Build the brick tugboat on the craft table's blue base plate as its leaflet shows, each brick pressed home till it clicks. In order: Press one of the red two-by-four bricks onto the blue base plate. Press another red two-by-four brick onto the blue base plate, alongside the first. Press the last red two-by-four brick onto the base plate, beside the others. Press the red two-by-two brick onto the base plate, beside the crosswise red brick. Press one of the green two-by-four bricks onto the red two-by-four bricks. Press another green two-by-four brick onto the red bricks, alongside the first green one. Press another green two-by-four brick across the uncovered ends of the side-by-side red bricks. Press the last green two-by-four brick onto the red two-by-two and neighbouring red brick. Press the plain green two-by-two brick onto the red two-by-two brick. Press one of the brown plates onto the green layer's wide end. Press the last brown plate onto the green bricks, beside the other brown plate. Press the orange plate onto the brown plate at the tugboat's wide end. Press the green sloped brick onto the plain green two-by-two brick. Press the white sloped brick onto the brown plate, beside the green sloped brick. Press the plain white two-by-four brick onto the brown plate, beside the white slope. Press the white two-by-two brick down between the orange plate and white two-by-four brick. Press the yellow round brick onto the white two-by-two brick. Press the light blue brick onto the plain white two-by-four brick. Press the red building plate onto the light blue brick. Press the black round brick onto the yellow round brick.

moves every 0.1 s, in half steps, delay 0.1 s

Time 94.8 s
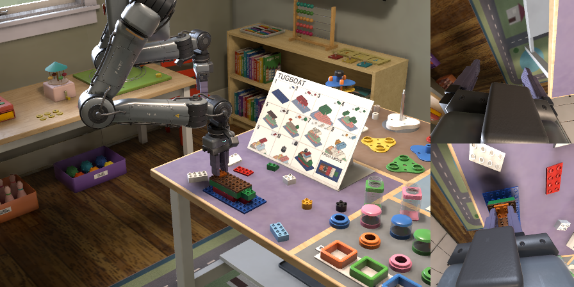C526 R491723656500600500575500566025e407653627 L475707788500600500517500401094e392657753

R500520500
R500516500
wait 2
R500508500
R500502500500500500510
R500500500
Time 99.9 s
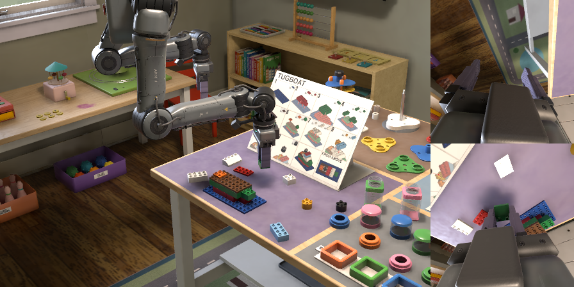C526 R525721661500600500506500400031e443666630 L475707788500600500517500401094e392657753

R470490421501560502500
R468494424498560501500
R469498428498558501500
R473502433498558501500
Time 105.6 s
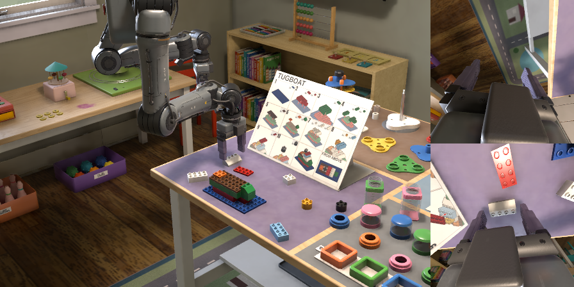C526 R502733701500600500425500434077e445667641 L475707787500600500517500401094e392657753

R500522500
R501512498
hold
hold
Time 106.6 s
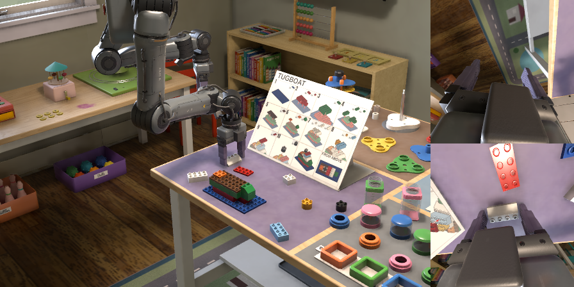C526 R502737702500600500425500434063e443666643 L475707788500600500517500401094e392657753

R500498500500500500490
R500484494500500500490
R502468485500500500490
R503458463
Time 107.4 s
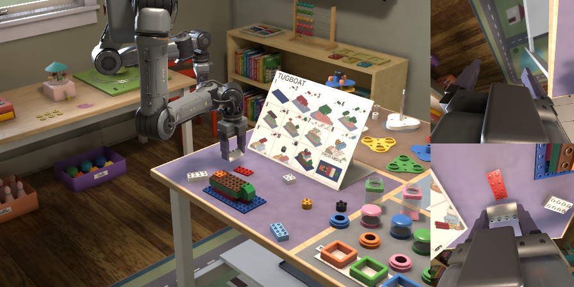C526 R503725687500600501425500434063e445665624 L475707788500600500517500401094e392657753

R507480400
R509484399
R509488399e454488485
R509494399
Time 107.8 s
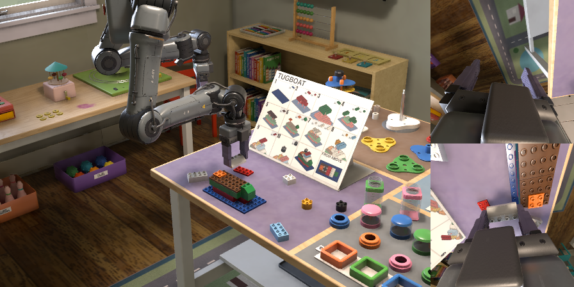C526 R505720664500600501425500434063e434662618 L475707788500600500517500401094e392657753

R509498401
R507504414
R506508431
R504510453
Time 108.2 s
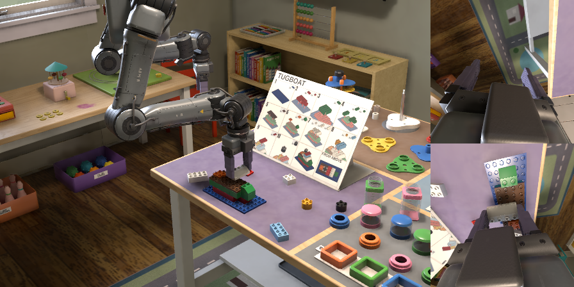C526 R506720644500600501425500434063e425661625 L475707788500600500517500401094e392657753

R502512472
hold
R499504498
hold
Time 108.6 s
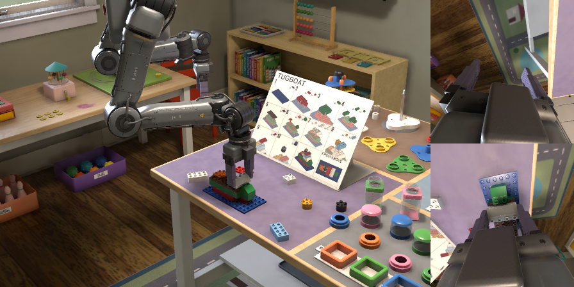C526 R507722639500600500425500434063e424662629 L475707788500600500517500401094e392657753

R500500500
hold
R502502499
R503506497
R501506498
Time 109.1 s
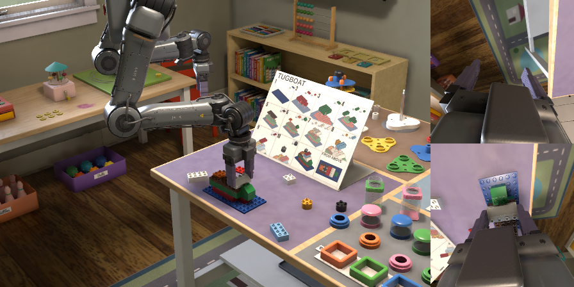C526 R507722639500600500425500434063e424662630 L475707788500600500517500401094e392657753

R500506500
R500508500
R500512500
R500518500
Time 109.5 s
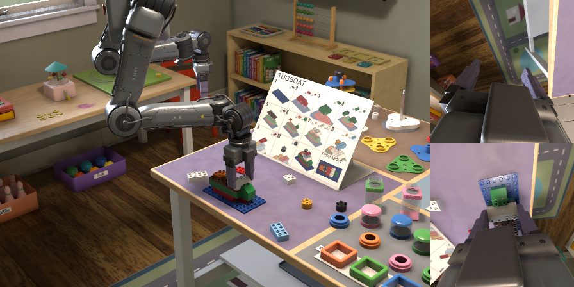C526 R507723638500600500425500434063e424662632 L475707787500600500517500401094e392657753

R500526500
R500524500
hold
hold
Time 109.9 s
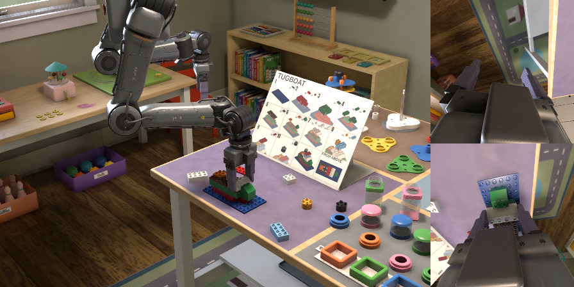C526 R507725638500600501425500434064e424662635 L475707787500600500517500401094e392657753

hold
R498506501
R498502501500500500510
R498500501
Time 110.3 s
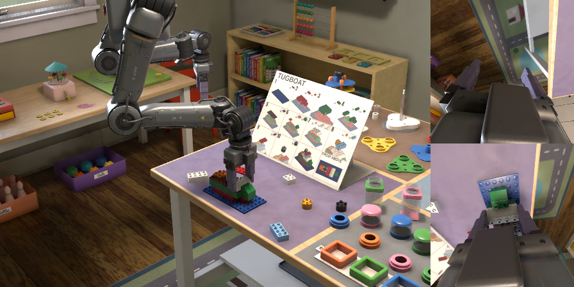C526 R507725638500600501425500434063e424662635 L475707788500600500517500401094e392657753

hold
hold
hold
hold
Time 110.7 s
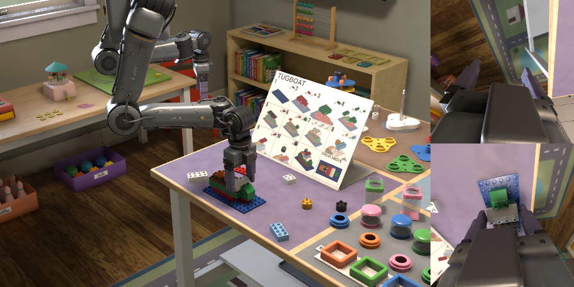C526 R507725638500600500425500434073e424662635 L475707788500600500517500401094e392657753

R500498500
R497482505500504500500
R489464512500508500500
R471462528500516500500
R452470548500524500503
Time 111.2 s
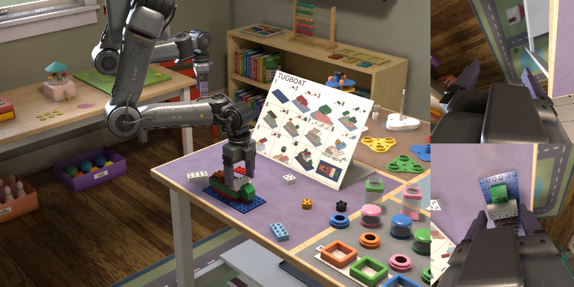C526 R505720640500600500422500437073e423660623 L475707788500600500517500401094e392657753

R439486561500526500500
R436498564500524500500
R435510568500524500500
R435518568500524500500
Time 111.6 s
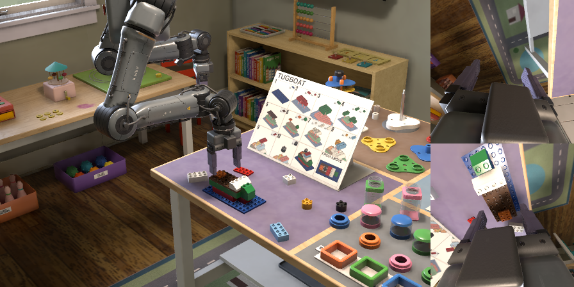C526 R492718654500600500412500453076e424656609 L475707788500600500517500401094e392657753

R436526566502524501500
R440530562502524501500
R445534559502522499500
R457536545500520500500e466502540
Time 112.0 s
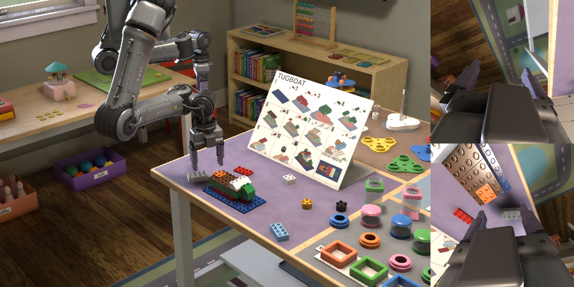C526 R478724667500600500405500469076e423656611 L475707788500600500517500401094e392657753

R470534530501516502500
R484528515500508500500
R492514507
R499504502
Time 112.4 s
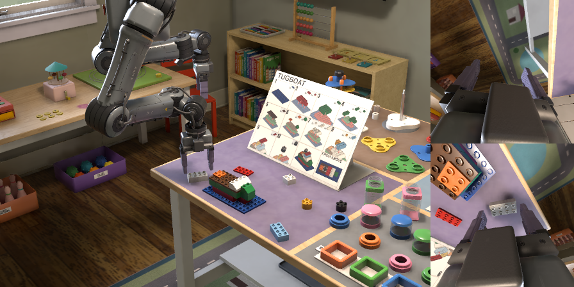C526 R472731673500600500402500479076e414655619 L475707788500600500517500401094e392657753

hold
R502500499
R500502500
R501514502
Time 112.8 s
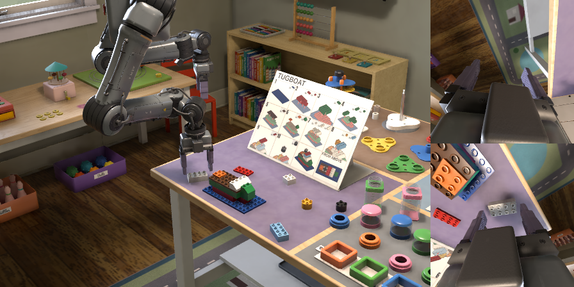C526 R472731673500600500402500479076e414655620 L475707788500600500517500401094e392657753

R499526504
R497528505
R498522501
hold
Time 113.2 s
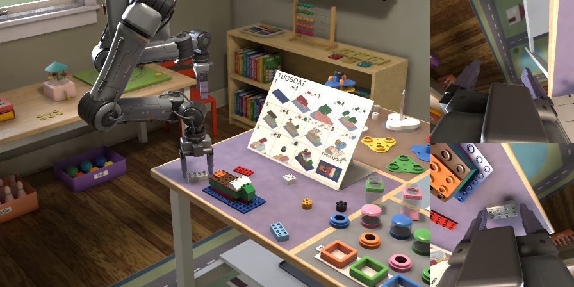C526 R472736674500600500402500479076e408654627 L475707788500600500517500401094e392657753

R500502500
hold
R500500500500502500460
R500500500500502500460
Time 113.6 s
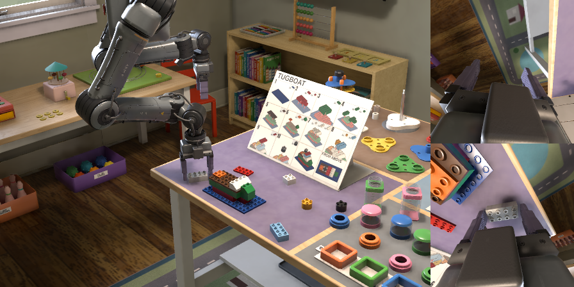C526 R472737674500600500402500479076e407653628 L475707788500600500517500401094e392657753

R500500500500500500460
hold
R500500500500500500460
R500500500500500500490
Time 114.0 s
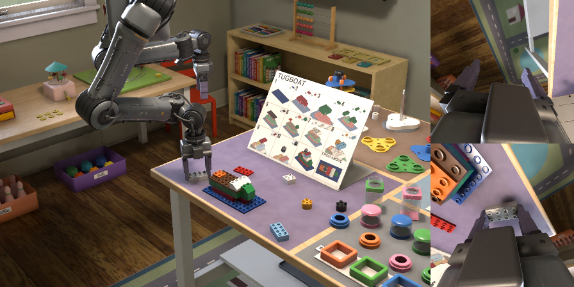C526 R472737674500600500402500479063e407653628 L475707788500600500517500401094e392657753

R502492499500500500490
R502476499500500500490
R506458494500494500500
R517444486500488500500
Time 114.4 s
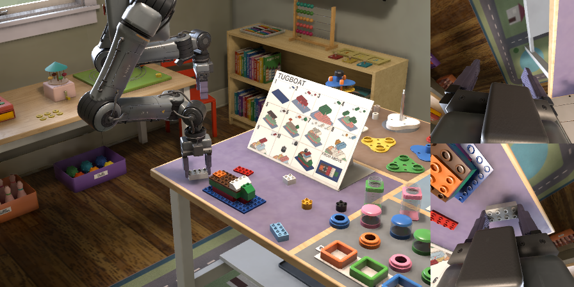C526 R473731674500600500403500477063e413655621 L475707788500600500517500401094e392657753

R529442470500482500500e599508399
R544448453501476502500e561492420
R554458444501472502500e511490467
R558472443500472500500e478496509
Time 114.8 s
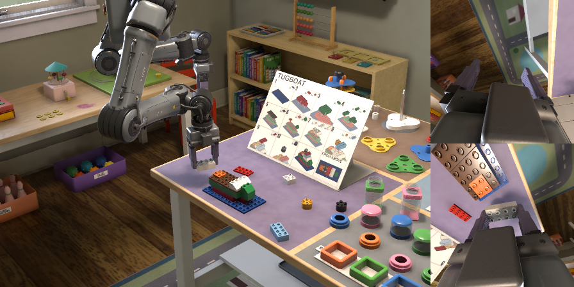C526 R482720664500600500408500461063e426655606 L475707787500600500517500401094e392658753

R563486439500474500500e468502537
R566496436498472501500e473512554
R561504439498472499500e483516560
R551512449499474498500e492516561
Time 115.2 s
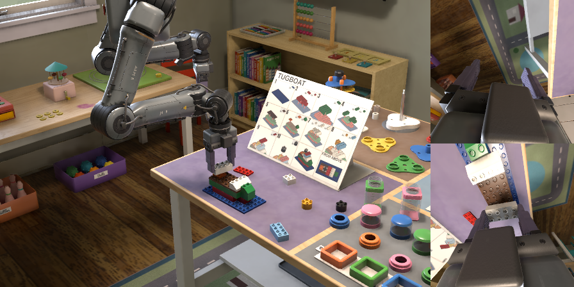C526 R495718651500600500418500443063e420657617 L475707788500600500517500401094e392657753

R535516464499480498500
R521516479500486500500
R511512488498492501500
hold
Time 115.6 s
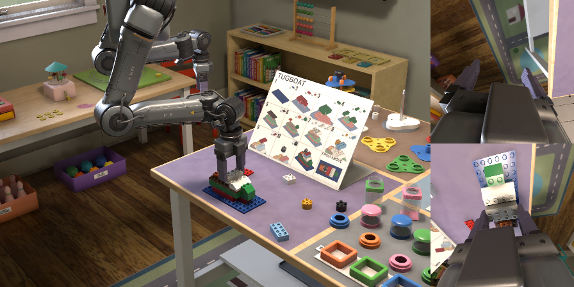C526 R501722645499600500425500434063e419659626 L475707788500600500517500401094e392657753

hold
hold
hold
hold
R501504498
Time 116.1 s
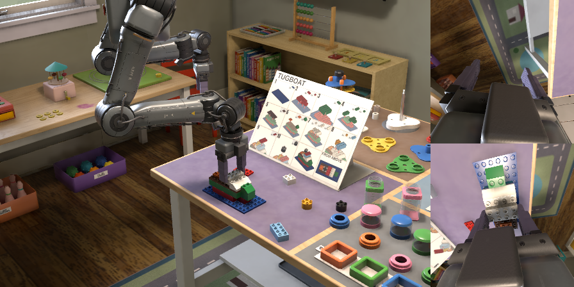C526 R501722645500600500425500434063e420659626 L475707788500600500517500401094e392658753

R503506495
R501506498
R500504500
R500506500
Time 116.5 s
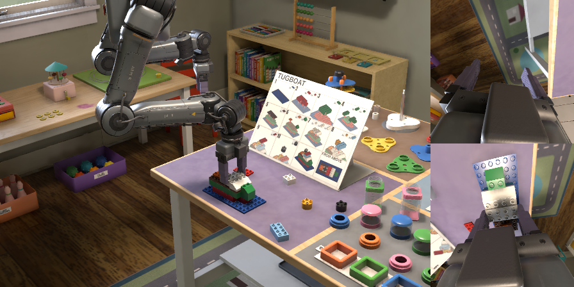C526 R501723645500600500425500434063e419660628 L475707788500600500517500401094e392658753

R500510500
R500518500
R500524500
R500522500
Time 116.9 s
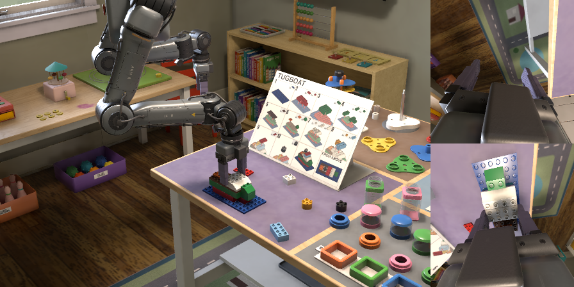C526 R501724645500600500425500434063e419660630 L475707787500600500517500401094e392657753

R500518500
hold
hold
R500508500
R500502500500500500510
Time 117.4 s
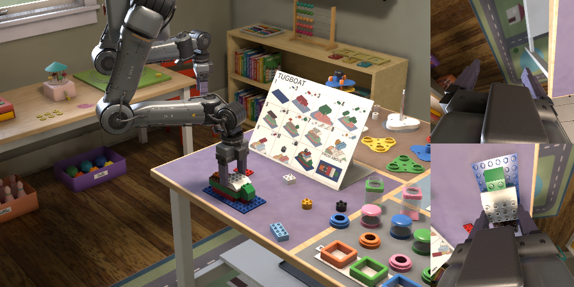C526 R501725645500600500425500434063e419660631 L475707788500600500517500401094e392658753

R500500500
hold
hold
hold
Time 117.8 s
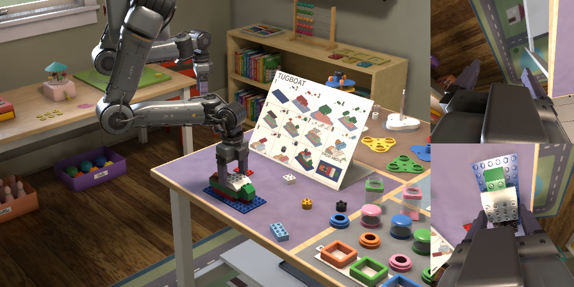C526 R501725645500600500425500434073e419660631 L475707788500600500517500401094e392658753

hold
R501496502
R502480501
R509462503500502500500
R535462512500508500500
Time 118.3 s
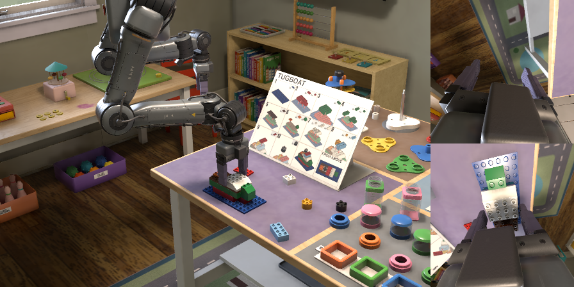C526 R502722645500600500425500434073e421660624 L475707788500600500517500401094e392658753

R564472524500512500472
R584488535500514500500
R589502537500514500500
R590514539502512499500
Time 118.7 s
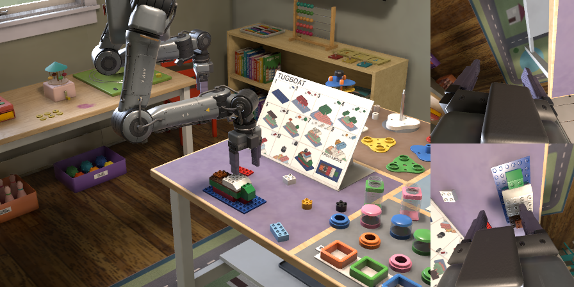C526 R514717650500600500420500440073e435663620 L475707788500600500517500401094e392658753

R590520539502512499500
R587526538500512500500
R584530535499512498500
R574534530499512498500
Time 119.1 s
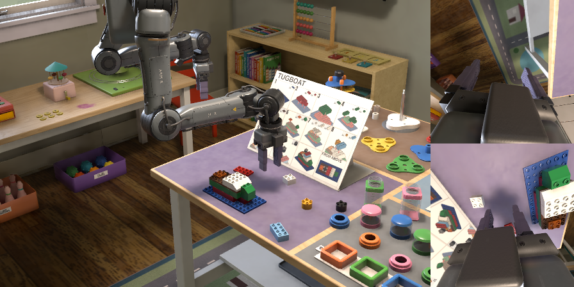C526 R536722659499600500414499449045e457667636 L475707788500600500517500401094e392657753

R560536525500512500500
R539532517500508500500
R520528511499504498500
R507518502
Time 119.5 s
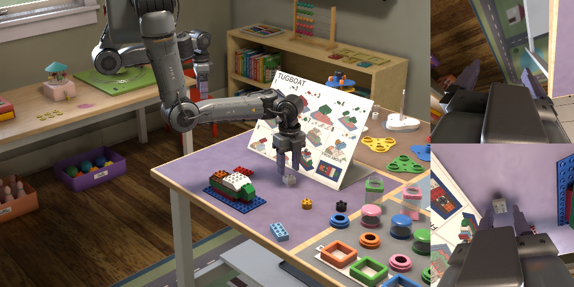C526 R547729664499600500411499455045e465666647 L475707788500600500517500401094e392657753

hold
hold
hold
R497514503
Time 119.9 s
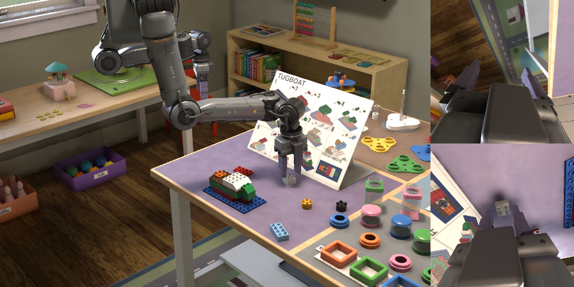C526 R548731664500600500410500456045e465666648 L475707788500600500517500401094e392658753

R497528503
R497530503
R498522501
hold
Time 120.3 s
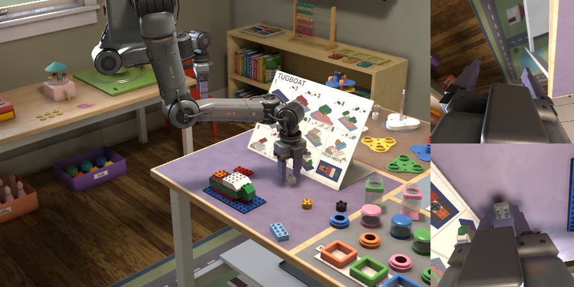C526 R547736665500600500410500456045e464665652 L475707788500600500517500401094e392658753

hold
R500500500
R500502500500500500460
R500500500500500500460
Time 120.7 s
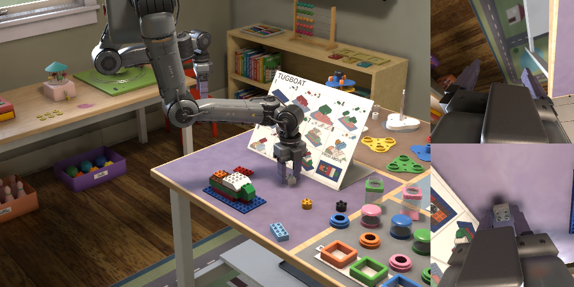C526 R547737664500600500410500456045e464665652 L475707788500600500517500401094e392658753

R500500500500500500460
hold
R500500500502500499460
hold
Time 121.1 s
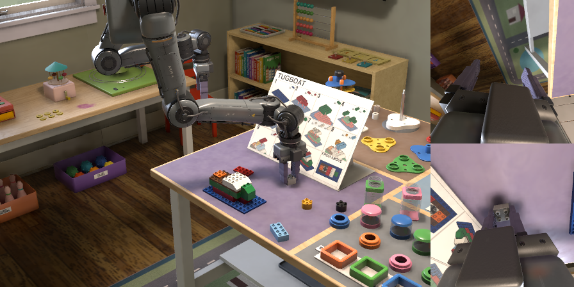C526 R547737664500600500410500456031e463665653 L475707788500600500517500401094e392658753

R498492501500500500500
R495476497
R483460493500496500500
R465450490500492500500
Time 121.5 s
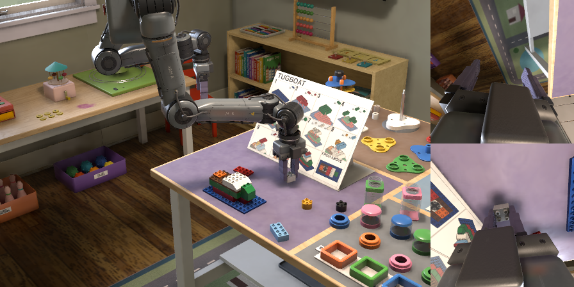C526 R545732664501600500411501455031e462666648 L475707788500600500517500401094e392658753

R445448485501490502500
R428450483501490502500
R418456479501488502500
R411464477501488502500
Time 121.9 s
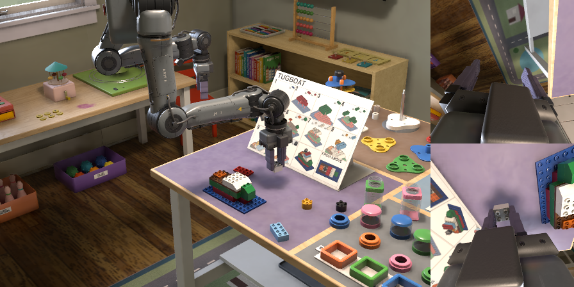C526 R531721660500600500415500447031e452667631 L475707788500600500517500401094e392658753

R409470478500488500500e441482424
R409476476500490500500e438478429
R409484476499488502500e430474442
R407492476499488502500e423472455
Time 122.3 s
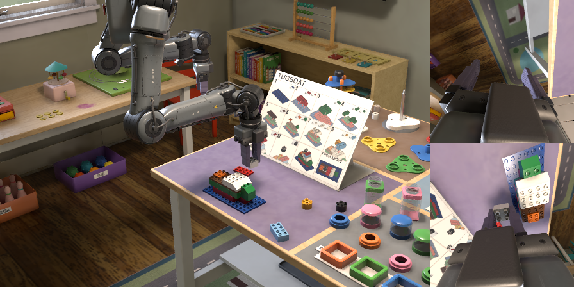C526 R511715655500600500420500440031e437662616 L475707787500600500517500401094e392657753

R416504478500488500500e423472475
R434518483500488500500e426480504
R459524490500492500500e443490526
R482526497e467498535
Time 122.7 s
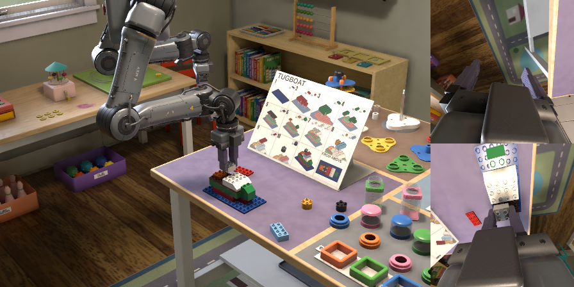C526 R496718651500600501425500434031e421657616 L475707788500600500517500401094e392658753

R498520499
R500510500
hold
hold
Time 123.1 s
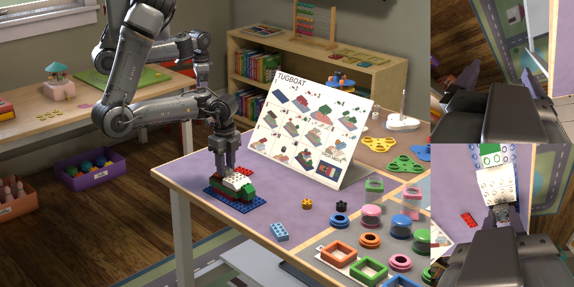C526 R496721651500600500425500434031e419658620 L475707788500600500517500401094e392657753

R503504497
R505510494
R503510495
R499508498
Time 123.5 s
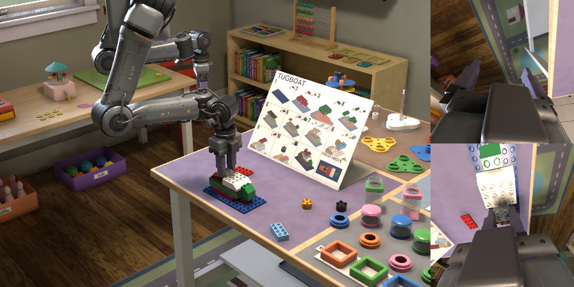C526 R496722650500600501425500434031e418658622 L475707788500600500517500401094e392657753

R499506498
R500506500
R500506500
R500510500
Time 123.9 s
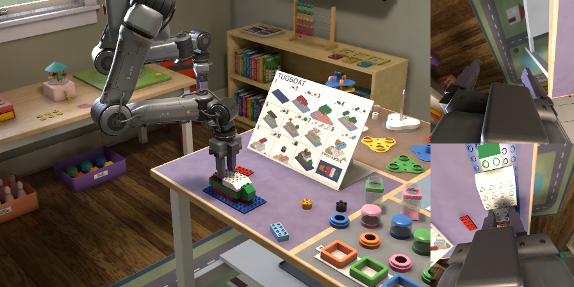C526 R496723650500600500425500434031e417658626 L475707788500600500517500401094e392657753

R500514500
R500518500
hold
hold
